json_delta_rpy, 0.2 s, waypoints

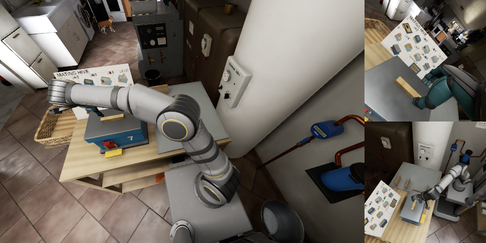R 437 391 281, 1 -1 -100, 100 -2 1, 40, tips 13 13 104, 18 65 106, 3 65 105. Base. Camera 10 142 695, 56 -14 -81, -24 -97 0

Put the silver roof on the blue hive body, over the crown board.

{"done": true}
